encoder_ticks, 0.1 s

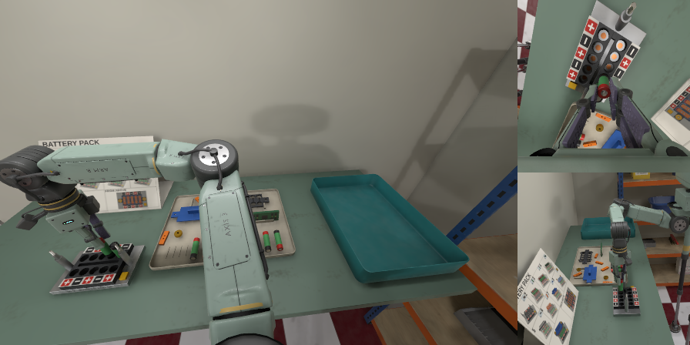R joints -1 108 -89 91 -72 91 -25, 589 402 118, 0 0 -100, 90 45 0, 19. Torso joints 614. Base. Camera 243 -11 560, 81 -10 -58, -12 -99 0
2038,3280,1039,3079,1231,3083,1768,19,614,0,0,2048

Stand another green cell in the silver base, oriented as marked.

2038,3276,1034,3080,1227,3079,1767,0,614,0,0,2048
